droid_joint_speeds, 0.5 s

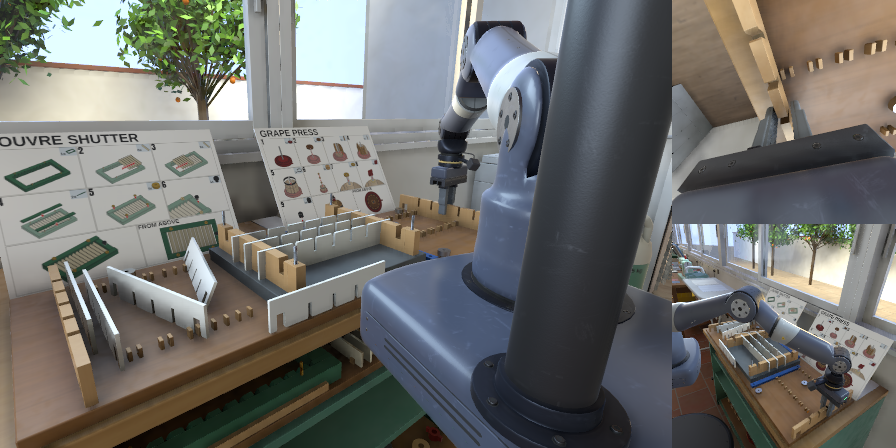R joints 32 77 32 0 71 131, 614 -351 54, 0 0 -100, -29 96 0, 22. Torso joints 513. Base. Camera -182 360 317, 87 -40 -29, -42 -91 2

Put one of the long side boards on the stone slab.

[0.00, -0.01, 0.01, 0.01, -0.01, 0.00, 1.00, 0.000, 0.000, 0.000, 0.000]
